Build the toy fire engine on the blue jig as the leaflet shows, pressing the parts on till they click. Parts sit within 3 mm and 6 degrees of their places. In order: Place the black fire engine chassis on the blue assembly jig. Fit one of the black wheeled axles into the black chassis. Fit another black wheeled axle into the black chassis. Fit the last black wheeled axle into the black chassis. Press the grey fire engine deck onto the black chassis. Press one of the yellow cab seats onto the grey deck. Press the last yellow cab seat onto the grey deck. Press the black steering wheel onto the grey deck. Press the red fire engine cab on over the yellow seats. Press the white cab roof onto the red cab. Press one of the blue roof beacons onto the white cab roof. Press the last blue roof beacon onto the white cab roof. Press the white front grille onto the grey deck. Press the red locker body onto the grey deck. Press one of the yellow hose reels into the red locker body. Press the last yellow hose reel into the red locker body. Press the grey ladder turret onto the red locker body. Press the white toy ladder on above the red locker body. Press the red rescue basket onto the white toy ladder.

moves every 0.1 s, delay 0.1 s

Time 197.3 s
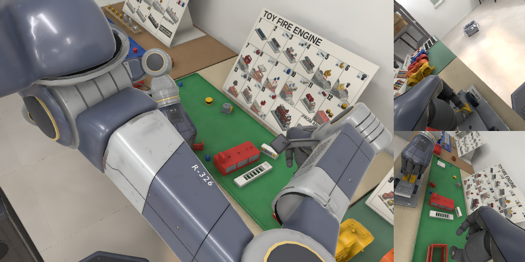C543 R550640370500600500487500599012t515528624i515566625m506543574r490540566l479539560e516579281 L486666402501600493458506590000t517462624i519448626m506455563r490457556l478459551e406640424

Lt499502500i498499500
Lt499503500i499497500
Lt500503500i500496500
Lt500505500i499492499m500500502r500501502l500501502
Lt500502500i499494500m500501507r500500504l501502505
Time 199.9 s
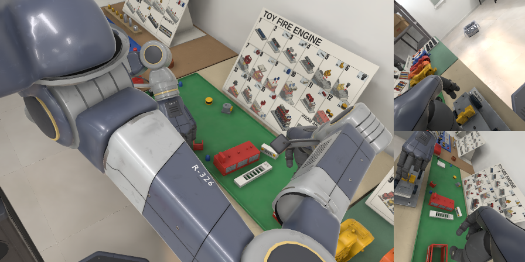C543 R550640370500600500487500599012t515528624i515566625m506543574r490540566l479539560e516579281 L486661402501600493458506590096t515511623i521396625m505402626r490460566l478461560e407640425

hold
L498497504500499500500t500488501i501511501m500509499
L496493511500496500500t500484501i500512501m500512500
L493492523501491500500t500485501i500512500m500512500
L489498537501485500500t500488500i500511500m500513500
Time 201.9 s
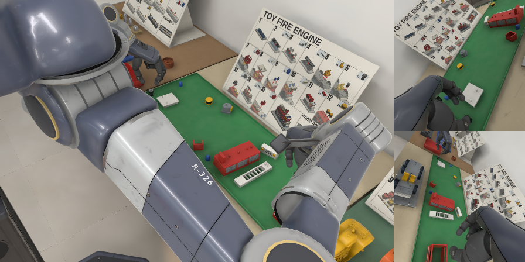C543 R550640370500600500487500599012t515528624i515566625m506543574r490540566l479539560e516579281 L462668491500600499400500493024t516471623i524433625m506432624r490459565l479460558e408639427

L498505503i500497501
L499501500m500499500
Lt500501500
hold
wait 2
L499500499
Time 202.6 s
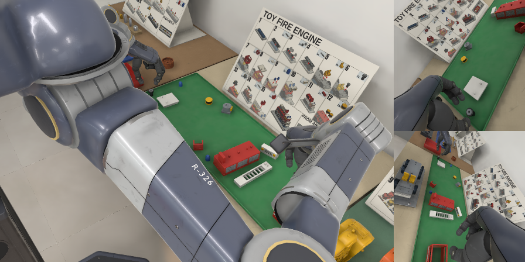C543 R550640370500600500487500599012t515528624i515566625m506543574r490540566l479539560e516579281 L462671493500600500400500491032t515477625i524430626m506430625r490460566l478461560e408639426

hold
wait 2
L501507501
L502514502501500499500
L501517502
L499517501t500495500i500505500m500504500
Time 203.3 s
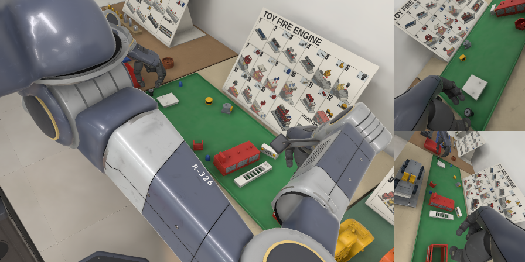C543 R550640370500600500487500599012t515528624i515566625m506543574r490540566l479539560e516579281 L463675493500600501400500491032t515477625i524430626m506430625r490460566l478461560e407640426

L499514500t500494500m500505500
L499510500i500506500m500505500
L499505500t500497499i500502499m500501499r500500499
Lt501492498i500504499m500504499r500500498l501500498
Lt500497499i500502500m500502500r500500499l501500499
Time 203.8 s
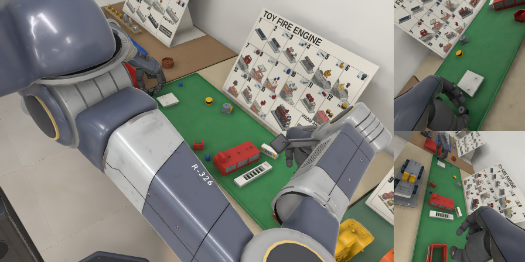C543 R550640370500600500487500599012t515528624i515566625m506543574r490540566l479539560e516579281 L463680494500600501400500491020t515470624i524436625m506435625r490460566l478461560e407640425

Lt500493498i500504499m500504499r500500498l500500498
Lt499504501i500503501m500499501r500500501l500500501
Li500504500
Lt500501500i500499500m500501500
Lt501490497i499503498m500506498r500500498l500500499
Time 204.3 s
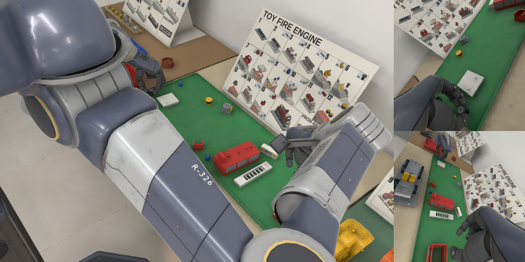C543 R550640370500600500487500599012t515528624i515566625m506543574r490540566l479539560e516579281 L463680494500600501400500491016t515470624i524441625m506436625r490460566l479461560e407640425

Lt502483495i499505498m499509497r500500497l501500497
Lt500503501i500503501m500499501r500500501l501500500
Lt499500500i500499500m500501499r500500501l500500501
Lt500494498i499503499m500505498r500500499l500500499
Lt501487496i499503498m500506497r500500497
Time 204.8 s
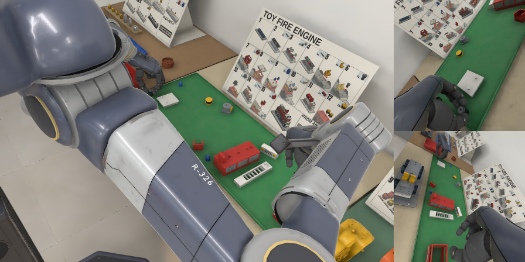C543 R550640370500600500487500599012t515528624i515566625m506543574r490540566l479539560e516579281 L463680494500600501400500491013t515467624i523441625m506438625r490460565l479461559e407640425

hold
Lt501488497i499505499m500506498r500500497l501499498
Lr500500497l501499498
Li499506498m499507497l501499498
L499498500t501488496m499508497r500500497l500500498
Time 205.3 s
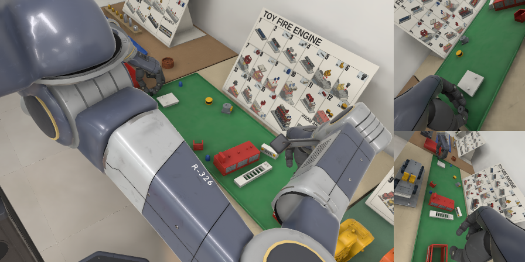C543 R550640370500600500487500599012t515528624i515566625m506543574r490540566l479539560e516579281 L463680494500600501400500491011t516466624i523441625m506438625r490460560l479460555e407640425

L500491498l500500498
L501483495500499500500r500499497l500500498
L505481482l500499498
L509482468500498500500
L513485456500496500500
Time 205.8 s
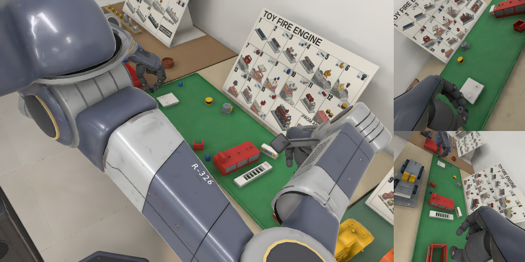C543 R550640371500600500487500599012t515528624i515566625m506543574r490540566l479539560e516579281 L465674488500600501401500489010t516466624i523441625m506439625r490459557l479459552e406640423

L516486450500496500500t500487495r499499499l500499499
L517487447500496500500
L518487447499496499500
L518487447499496499500t500487496r500498499
L517487447500495500500
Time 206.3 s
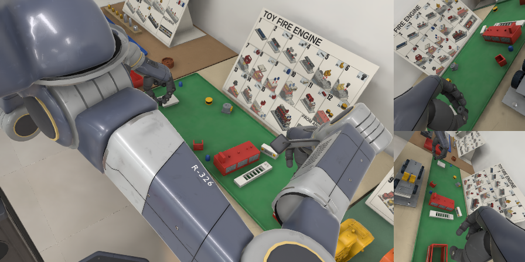C543 R550640370500600500487500599012t515528624i515566625m506543574r490540566l479539560e516579281 L475665457501600501402501481010t516465623i523441625m506439625r490458556l478458551e393638408

L517487446500496500500
L517487446500496499500
L517487447499496499500
L517487447499496500500
L517486447500495500500
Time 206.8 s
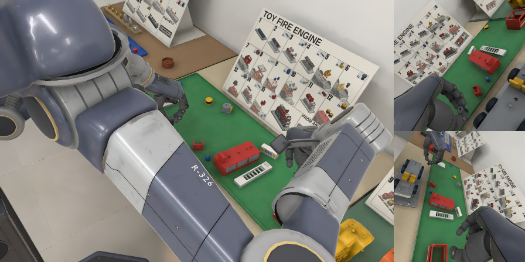C543 R550640370500600500487500599012t515528624i515566625m506543574r490540566l479539560e516579281 L484659430501600501403501474010t515465623i523441625m506439625r490457556l478458551e388637409

L517487447500495500500
L517488448499496500500
L516492451499496500500
L512507462499497500500
L507521476499498500500
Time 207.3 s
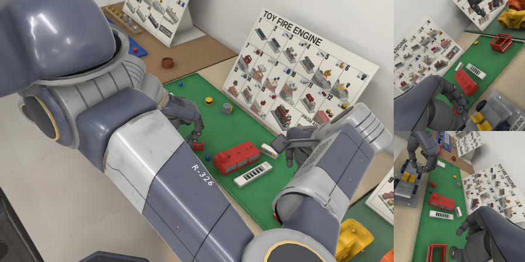C543 R550640370500600500487500599012t515528624i515566625m506543574r490540566l479539560e516579281 L495655401500600502406501466010t515465623i523441625m506439625r490457556l478458551e408640425

L502523489
L499518497
L498510501
hold
hold
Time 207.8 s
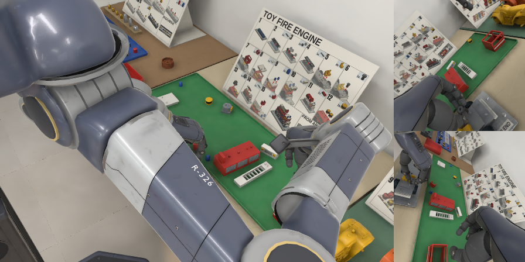C543 R550640370500600500487500599012t515528624i515566625m506543574r490540566l479539560e516578281 L495663398500600501406500465010t515465623i523441625m506439625r490457556l478458551e406640424

hold
L499499500t499487495
hold
L498500499501500499500
L498500499503500499500
L498501498504500499500
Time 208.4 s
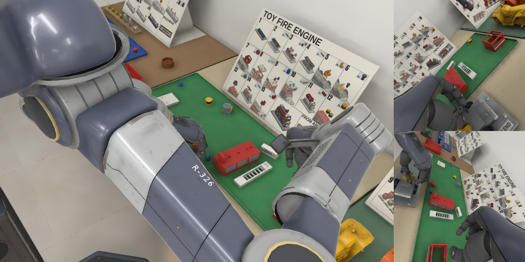C543 R550640370500600500487500599012t515528624i515566625m506543574r490540566l479539560e516579281 L495663398501600502406501465010t515465623i523442624m506438625r490457556l478458551e406640424

L498501498503499498500
L498502498502499498500
L498504499
L498505500
L499504501
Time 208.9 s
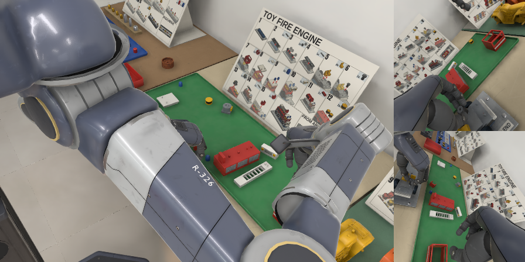C543 R550640370500600500487500599012t515528624i515566625m506543574r490540566l479539560e516579281 L495664397503600506407505465010t514465623i523442624m506438625r490457556l478458551e405640424

L499504500
L499504500
L498503500
L498503501
L499504501
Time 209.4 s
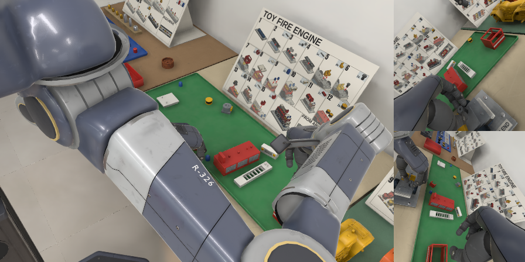C543 R550640370500600500487500599012t515528624i515566625m506543574r490540566l479539560e516579281 L495667397503600506407505465010t514465623i523442624m506438625r490457556l478458551e404640424

L499504500
L499505500
L499506501
L498506501
L499499500
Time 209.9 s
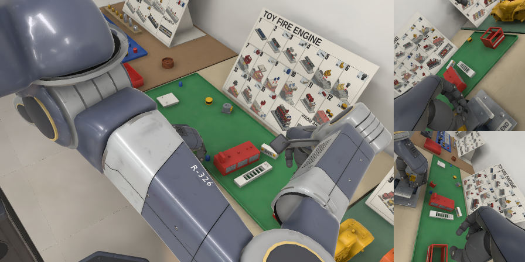C543 R550640370500600500487500599012t515528624i515566625m506543574r490540566l479539560e516579281 L495668397504600506407505465010t514466623i523442624m505439624r490457556l478458551e403640424

L499499500
hold
hold
hold
hold
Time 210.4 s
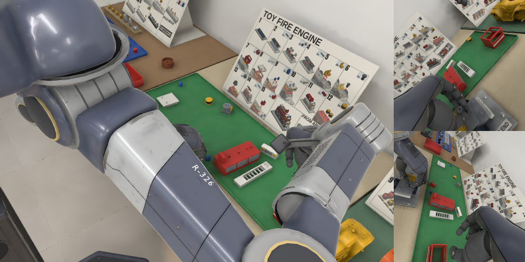C543 R550640370500600500487500599012t515528624i515566625m506543574r490540566l479539560e516579281 L495668397503600506407505465010t514465623i523442624m505438625r490457556l478458551e404640424

L499500501t501492498i500503499m500505498
L498499501t500499500i500501500m500501500
Lt500501500i500499500m500499500
Lt500502500i500497500m500497500
Lt500503500i500496500m500496500
Lm500497500
Lm500499500
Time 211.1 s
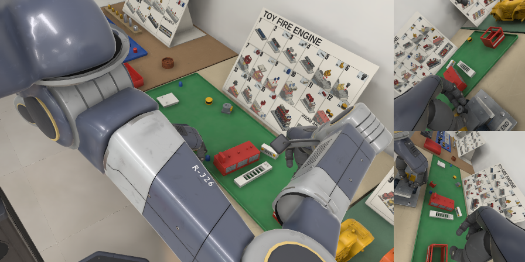C543 R550640370500600500487500599012t515528624i515566625m506543574r490540566l479539560e516579281 L495667397503600506407505465018t514469623i523438624m505434625r490457556l478458551e403640424

Lt500502500i500497500r500502504l501502502
Rt500499501i500502501m500500501 Lt500503500i500497500m501499500l500501502
Rt500490502i500512502m499501511 Lt501503501i500497501r500502507l501502506
Rt500476502i502525502m498512533 Li500498501r500500504l500501503
Rt500466499i506532499m497541547 Lr500500503l501502504
Rt500469497i505526497m499554539 Li500499500r500500502l500501503
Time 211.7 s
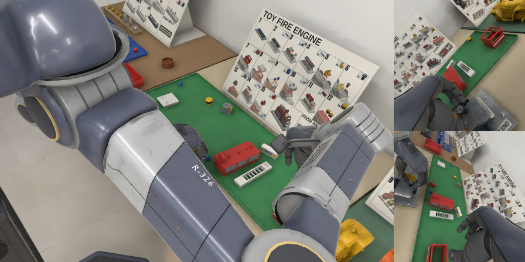C543 R550640370500600500487500599038t515513627i516584628m505547597r490540566l479539560e516579281 L495667397503600506407505465024t515473624i524434625m506433625r490459562l479460556e403640424

Ri507516497m502549519 Lr500500502
Ri504507498m503529503 Lr500500502
Rm502513499 Lr500500502l500500501
hold
R499503500500498500500t500510501i500491501m500494500 L499497500r500501501
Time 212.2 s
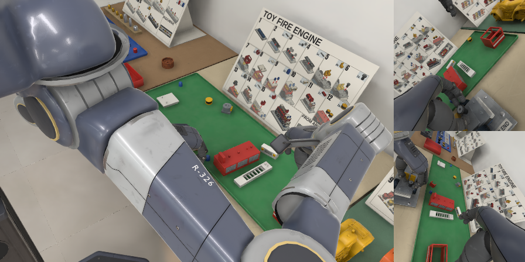C543 R550640370500600500487500599096t515488623i524605624m506605625r490540566l479539560e516579281 L495667397503600506407505465025t515473624i524433625m506433625r490459565l478461559e403640424

R502513501500493500500t500515501i500485501m500488500 L499489500
R505524501500488500500m500488500 L497482505500502500500
R508536501500483500500t500505500i500495500m500495500e512521521 L493481518500505501500
R509542502500479500500t500502500i500498500m500495500e515521527 L489483531500508501500
R508541502500479499500e515521530 L485485543499511500500
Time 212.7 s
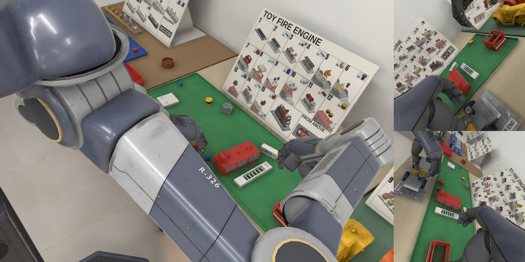C543 R553651370499600500470500595075t515502624i524591625m506594625r490540566l479539560e519585287 L494661400502600506405504468025t515473624i524433625m506433625r490460566l478461559e402640423

R507536501500482499500i500499500e512518528 L481487551499513500500
R504528501500489499500e508513521 L480487554499514500500
R501519500500495499500 L481488554500514501500
R500508500 L482488554500514501500
R499501500 L482487553499515501500
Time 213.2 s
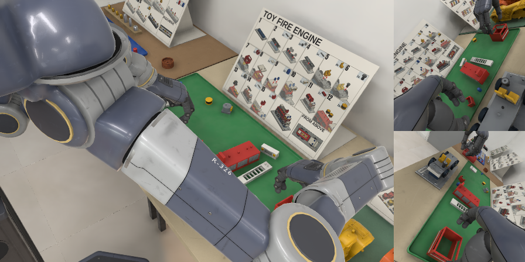C543 R556669371500600500445500584072t515503624i524590625m506590625r490540566l479539560e524594299 L484653430503600503400503493025t515473624i524433625m506433625r490460566l478461559e392638412

L482487553499515501500
L482488554500514501500
L482488554500514501500
L481487553499515501500
L481487553499514501500
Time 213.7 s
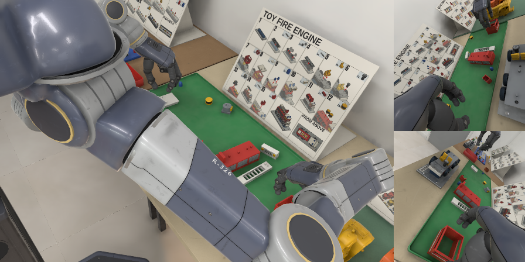C543 R556669371500600500445500584072t515503624i524590625m506590625r490540566l479539560e524594299 L475646460502600501402502521025t515473624i524433625m506433625r490460566l478461559e408639426

L482488551500513501500
L484489546500512501500
L487490538500510501500
L490492529500508501500e500489533
L493495520500505501500e492491527
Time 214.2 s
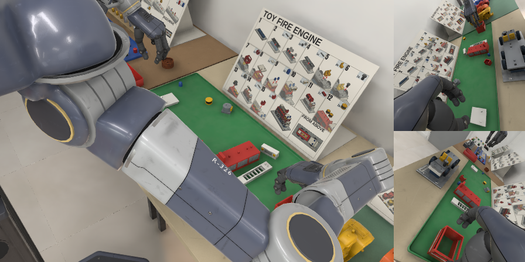C543 R556669371500600500446500584072t515503624i524590625m506590625r490540566l479539560e524594298 L467641483501600500409501541025t515473624i524433625m506433625r490460566l478461559e416635444

L495498510500502501500e494495514
hold
hold
hold
hold
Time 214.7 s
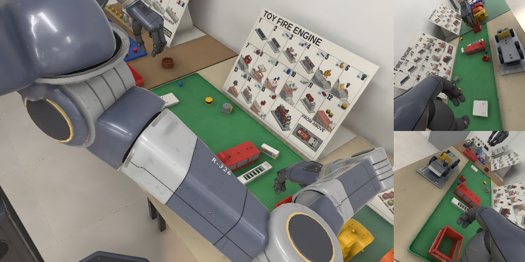C543 R556669371500600500446500584072t515503624i524590625m506590625r490540566l479539560e524594298 L465640488500600500411500545025t515473624i524433625m506433625r490460566l478461559e413632451

R499500500
R500500500
hold
hold
R498505499
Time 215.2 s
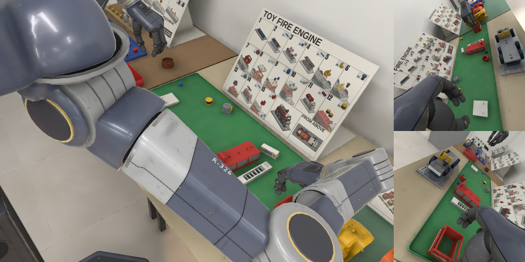C543 R557669371500600500445500584072t515503624i524590625m506590625r490540566l479539560e524594299 L465640488500600500411500545025t515473624i524433625m506433625r490460566l478461559e413633451

R498511498499500500500
R498514498
R498515499
R499515499
R499512499t500505500i500495500m500496500
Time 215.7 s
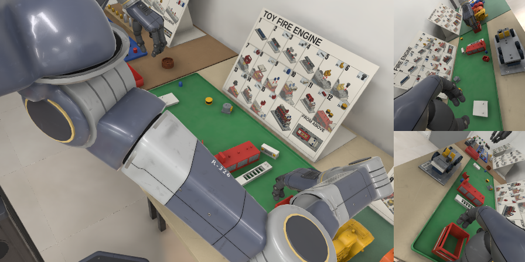C543 R556676370500600499445500584072t515503624i524590625m506590625r490540566l479539560e523598301 L465640488500600500411500545025t515473624i524433625m506433625r490460566l478461559e413633451

R499509500t500506500m500495500
R499506500i500495500m500495500
R499503500t500504500m500498500
Rt500511500i500494500m500495499r500501498l500500498
Rt500501500i500499500m500499500r500500501l501500500
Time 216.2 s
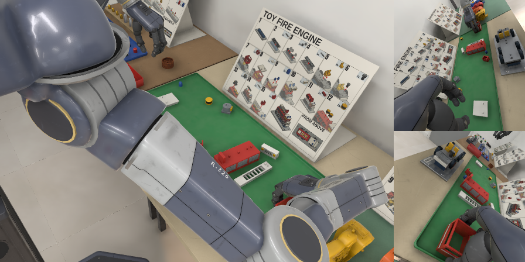C543 R556680370500600499445501584061t515509624i524585625m506585625r490540566l479539560e523600302 L465640488500600500411500545025t515473624i524433625m506433625r490460566l478461559e413633451

Rt500502500i500496500m500496500r500500501
Rt500503500i500498500m500498500r500500501l500500501
Rt501514499i500494500m500494499r500501498l500500498
Rt502523496i499491499m500491498r500500497
Rt502524496i499489499m500490498r500500497l501500497
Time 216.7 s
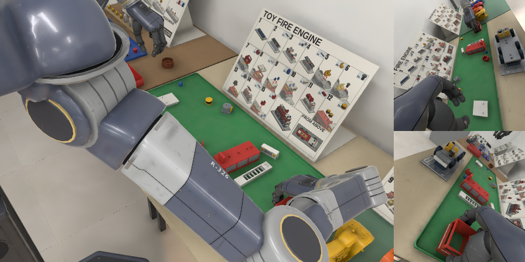C543 R556680370500600499445501584054t515513624i524582625m506582625r490541565l479539558e523600302 L465640488500600500411500545025t515473624i524433625m506433625r490460566l478461559e413633451

Rt501524496i499487499m500488498r500500497l501501497
Rt501523496r500500497
Rr500500497l500500498
Rr500500497l500500498
R499498500e503496501
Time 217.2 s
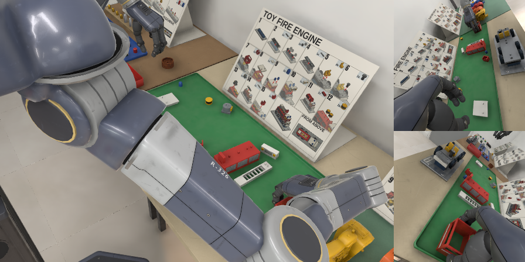C543 R556680370500600499445501584053t515514624i524582626m507582625r491540560l479540554e523600302 L465640488500600500411500545025t515473624i524433625m506433625r490460566l478461559e413633451

R498490500r499501497l500501498
R494481502
R481478507
R466479514r500501499l500501499e496492486
R455481519e496492487
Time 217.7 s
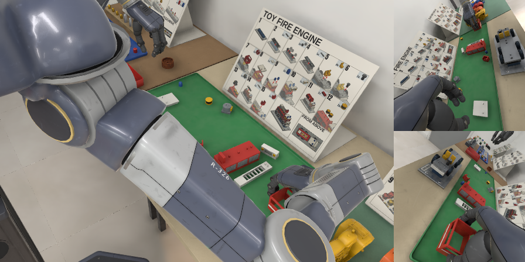C543 R548672374500600499445501584053t515514624i524582626m507582625r490541557l478541552e522596297 L465640488500600500411500545025t515473624i524433625m506433625r490460566l478461559e413633451

R449482522e497493490
R446482523500499500500r500501499l500500499e499494495
R446481523e503493499
R446482523e506493504
R446482523500499501500e509494509
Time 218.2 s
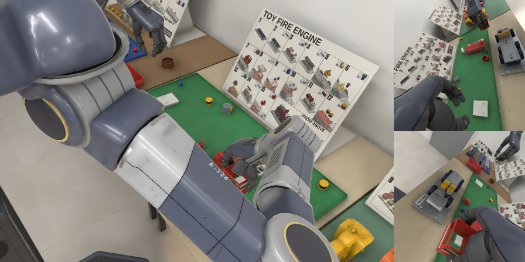C543 R520662387501600499445501583053t515514624i524582626m507582625r490542556l478541551e522591294 L465640488500600500411500545025t515473624i524433625m506433625r490460566l478461559e413633451

R447482523e512495515
R448483522e514496520
R453486519
R462491516
R476502510
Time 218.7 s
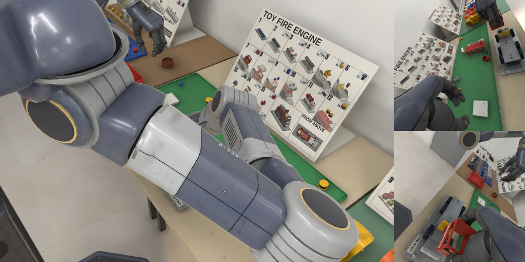C543 R494654398500600498444501583053t515514624i524582626m507582625r490542556l478541551e529590305 L465640488500600500411500545025t515473624i524433625m506433625r490460566l478461559e413633451

R489511504
R497509500
R499503499
hold
R499500499
hold
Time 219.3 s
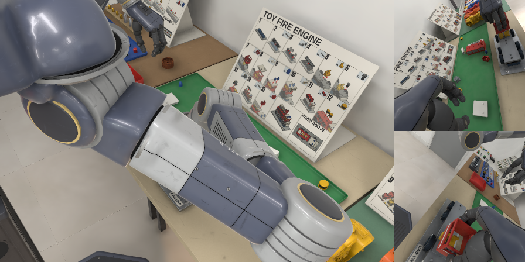C543 R491658399500600499444501583053t515514624i524582626m507582625r490542556l478541551e529593306 L465640488500600500411500545025t515473624i524433625m506433625r490460566l478461559e413633451

R499501499
R499503499501500501500
R499506499
R499509499
R499510500
R499510500t503523496m499488498r500501500
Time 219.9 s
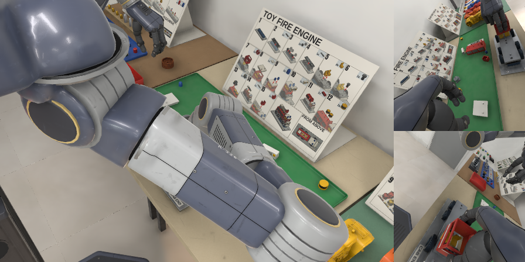C543 R491661399499600500444500583053t515514624i524582626m507582625r490542556l478541551e527595306 L465640488500600500411500545025t515473624i524433625m506433625r490460566l478461559e413633451

R499510499
R499509499
hold
hold
hold
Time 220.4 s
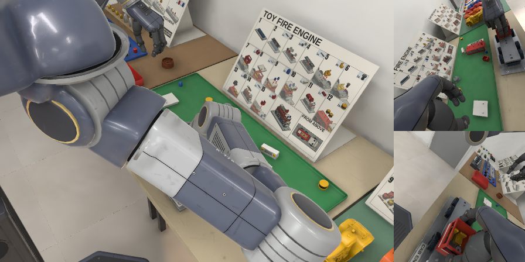C543 R491665399499600500444500583053t516514624i524582626m506581625r490543556l478541551e527597306 L465640488500600500411500545025t515473624i524433625m506433625r490460566l478461559e413633451

R500500500500499499500
R500500500500498499500t500524496
R499501500500498499500
R499503500
R499504499
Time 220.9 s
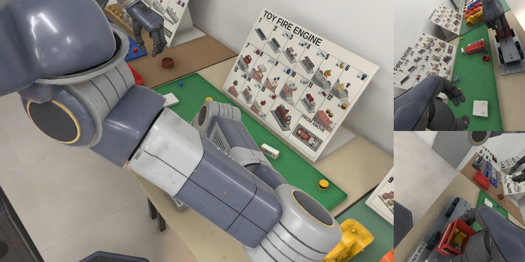C543 R491666399500600499442501582053t515514624i524581626m506582625r490543556l478541551e527597307 L465640488500600500411500545025t515473624i524433625m506433625r490460566l478461559e413633451

R499504499
R500505499
R500506499
R500500500500500500500
R500499499
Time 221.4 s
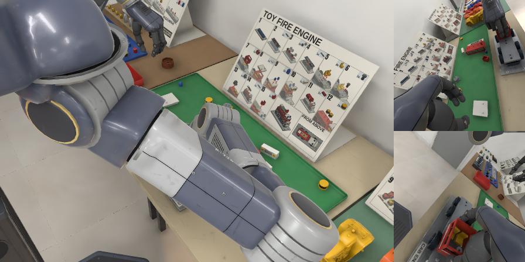C543 R491666399500600500442500581053t514514624i524581626m506581625r490543556l478541551e527597307 L465640488500600500411500545025t515473624i524433625m506433625r490460566l478461559e413633451

hold
hold
hold
hold
hold
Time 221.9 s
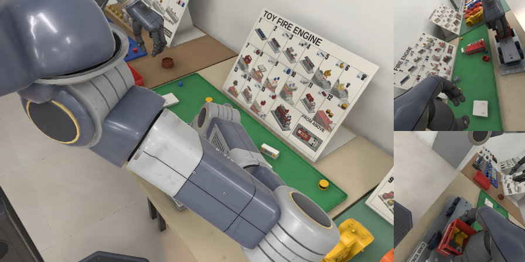C543 R491666399500600500442500581053t515514624i524581626m506581625r490543556l478541551e527597307 L465640488500600500411500545025t515473624i524433625m506433625r490460566l478461559e413633451

R500498499
R500496499
R499496499
hold
hold
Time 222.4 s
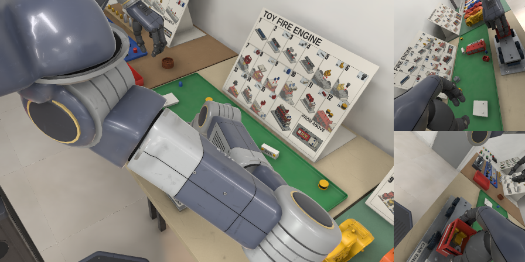C543 R491665399500600500442500582053t515514624i524581626m506582625r490543556l478541551e527597306 L465640488500600500411500545025t515473624i524433625m506433625r490460566l478461559e413633451

hold
R499500500
R499500500499502501500t503524496
R499501500499503502500
R499502500
R499503500
hold
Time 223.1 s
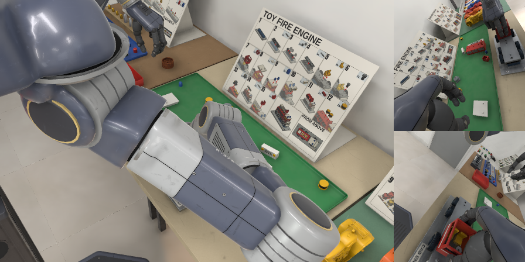C543 R491666399498600499444500583053t516514625i524581626m506581625r490543556l478541551e526598307 L465640488500600500411500545025t515473624i524433625m506433625r490460566l478461559e413633451

R499502499
R499503499
R499503499
R499503499
R499504499
